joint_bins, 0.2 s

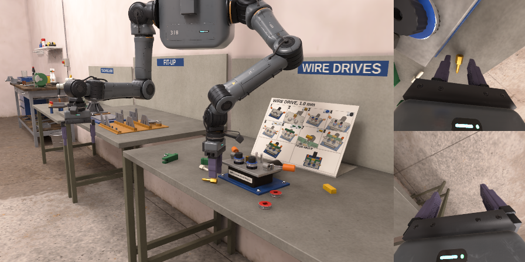R joints -2 0 17 102 10 -98 113, 407 -366 137, 4 1 -100, 65 -76 2, 94. L joints 52 35 -98 89 -57 -30 41, 364 180 43, 0 0 -100, 99 -11 0, 41. Torso joints 634. Base. Camera 1463 452 442, -93 -29 -21, -29 96 -1

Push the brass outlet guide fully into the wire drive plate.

128 128 128 128 128 128 128 255 125 124 127 120 133 127 126 101 128 128 128 128
